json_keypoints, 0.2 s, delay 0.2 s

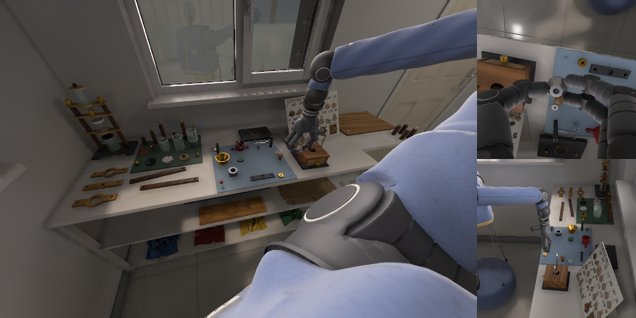R 388 -672 156, 0 0 -100, 38 93 0, 22, tips 0 -23 158, 15 21 160, -15 21 160. Base. Camera 116 -63 629, 57 -48 -66, -65 -76 0
{"arm": {"points": [387.9, -672.5, 276.2, 379.9, -691.4, 156.1, 395.7, -652.8, 156.3], "thumb": [0.0, -23.4, 158.5], "index": [15.2, 20.9, 160.0], "middle": [-15.2, 20.8, 160.4]}, "base": [0.0, 0.0, 0.000]}

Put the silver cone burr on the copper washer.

{"arm": {"points": [388.0, -699.6, 304.3, 386.5, -712.2, 184.2, 388.9, -685.5, 184.4], "thumb": [0.0, -20.1, 157.0], "index": [15.2, 16.5, 158.0], "middle": [-15.2, 16.9, 158.6]}}
